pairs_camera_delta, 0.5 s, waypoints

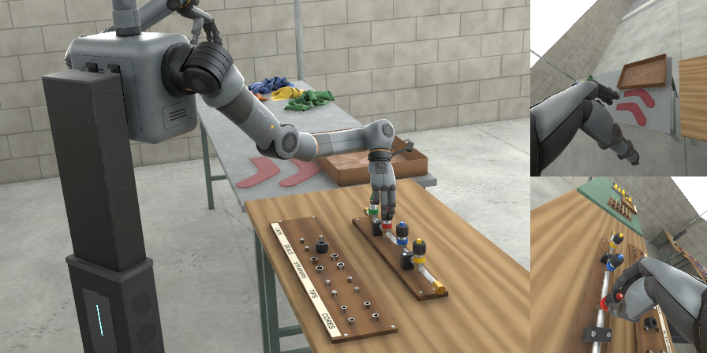R 343 94 1860, 7 94 32, -12 33 -94, 23, tips 16 25 123, 25 65 125, 6 66 125, -14 43 56. L -195 -430 2168, 7 94 34, -61 31 -73, 96, tips 17 13 122, 29 -106 123, 6 -107 125, -18 -107 121. Base. Camera 841, -7 -94 -34

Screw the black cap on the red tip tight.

R: position x=+0 y=-1 z=+0 rotation rx=+0.4 ry=+0.5 rz=+0.6 grip=+10 thumb thumb_x=+1 thumb_y=-7 thumb_z=+0 index index_x=+1 index_y=+7 index_z=+0 middle middle_x=+0 middle_y=+7 middle_z=-1 ring ring_x=+0 ring_y=-1 ring_z=+2 | L: position x=+0 y=+0 z=-1 | base forward=+0 left=+0 turn_left=+0.0
